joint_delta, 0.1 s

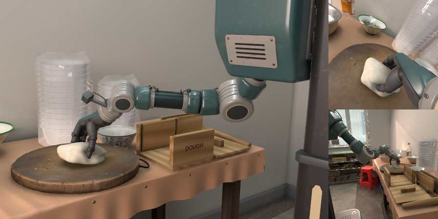R joints 36 13 -54 81 7 -59 67, 619 63 71, 11 28 -95, 99 -12 8, 57, tips 12 9 124, 21 80 126, 4 81 126, -12 84 122, -27 79 109. Torso joints 698. Base. Camera -353 757 446, 66 -72 -21, -73 -68 2

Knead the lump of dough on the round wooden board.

R476486528487488497556466t505530495i499483497m500491498r500497499l499495500 B500500500
